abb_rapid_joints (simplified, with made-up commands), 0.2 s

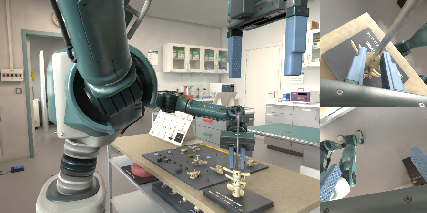R joints 29 121 2 118 -49 104 -155, 258 -384 1255, 0 0 -100, 0 -100 0, 110. L joints 75 11 -87 65 -59 72 -80, 449 -88 967, -41 -58 -71, -82 57 0, 23. Torso joints 453. Base. Camera -1 -672 1233, 31 95 -10, 95 -31 -1
T_ROB_R: MoveAbsJ [28.5,121.2,2.4,117.7,-48.9,103.8,-154.6], v10, fine, tool0;
T_ROB_R: g_MoveTo 110.0;
T_ROB_L: MoveAbsJ [75.4,10.5,-87.4,65.5,-58.7,71.6,-79.5], v10, fine, tool0;
T_ROB_L: g_MoveTo 22.8;
Set_torso [452.7];
Set_base [0.0,0.0,0.0];

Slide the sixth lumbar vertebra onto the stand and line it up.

T_ROB_L: MoveAbsJ [75.8,5.3,-87.0,56.3,-57.4,80.5,-89.2], v200, fine, tool0;
T_ROB_L: g_MoveTo 20.1;
